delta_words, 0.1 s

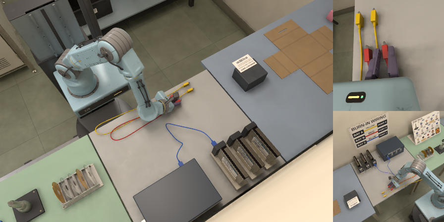R 17 1103 600, 69 54 48, 56 0 -83, 17. Base. Camera 1981, -3 89 45, 100 3 0

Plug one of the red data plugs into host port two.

R right 0 close 16
